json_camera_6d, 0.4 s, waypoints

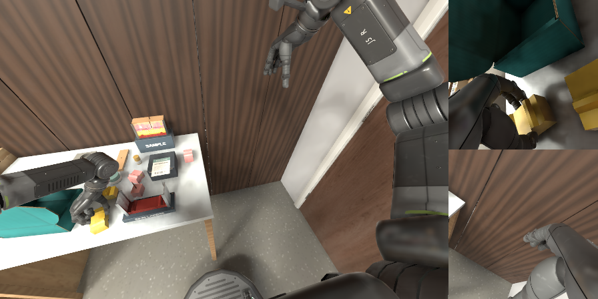R 161 -227 467, 0 73 68, -24 -66 71, 96, tips 15 -12 123, 21 106 124, 4 106 125, -13 107 122, -28 104 102. L -475 249 563, 13 86 50, 86 -35 38, 39, tips 15 -20 124, 23 -74 125, 7 -74 125, -9 -41 64, -21 -39 58. Base. Camera 1435, 0 -73 -68
{"right": {"position": [0.161, -0.227, 0.467], "rotation": [-0.971, 0.159, -0.176, -0.237, -0.664, 0.709], "gripper": 0.096, "thumb": [0.015, -0.012, 0.123], "index": [0.021, 0.106, 0.124], "middle": [0.004, 0.106, 0.125], "ring": [-0.013, 0.107, 0.122], "little": [-0.028, 0.104, 0.102]}, "left": {"position": [-0.475, 0.249, 0.563], "rotation": [-0.499, -0.377, 0.780, 0.857, -0.347, 0.381], "gripper": 0.039, "thumb": [0.015, -0.020, 0.124], "index": [0.023, -0.074, 0.125], "middle": [0.007, -0.074, 0.125], "ring": [-0.009, -0.041, 0.064], "little": [-0.021, -0.039, 0.058]}, "base": [0.000, 0.000, 0.000]}

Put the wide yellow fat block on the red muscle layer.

{"right": {"position": [0.161, -0.227, 0.467], "rotation": [-0.971, 0.159, -0.176, -0.237, -0.664, 0.709], "gripper": 0.096, "thumb": [0.015, -0.012, 0.123], "index": [0.021, 0.106, 0.124], "middle": [0.004, 0.106, 0.125], "ring": [-0.013, 0.107, 0.122], "little": [-0.028, 0.104, 0.102]}, "left": {"position": [-0.475, 0.246, 0.559], "rotation": [-0.499, -0.377, 0.780, 0.857, -0.347, 0.381], "gripper": 0.023, "thumb": [0.018, -0.052, 0.114], "index": [0.022, -0.056, 0.121], "middle": [0.006, -0.058, 0.120], "ring": [-0.010, -0.041, 0.061], "little": [-0.020, -0.039, 0.055]}, "base": [0.000, 0.000, 0.000]}
